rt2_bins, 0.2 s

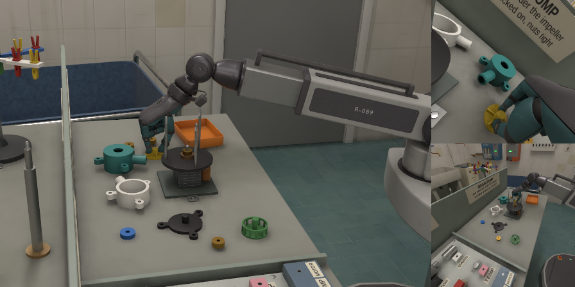R 745 -47 21, 0 0 -100, 99 16 0, 0, tips 15 35 122, 16 64 122, 7 32 70, -7 29 64, -17 31 56. Base. Camera 734 1309 667, -9 -90 -42, -100 8 4

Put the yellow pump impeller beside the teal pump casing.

0 128 128 128 128 128 128 225 128 119 128 127 136 128 128 128 130 127 129 134 127 128 129 128 128 128
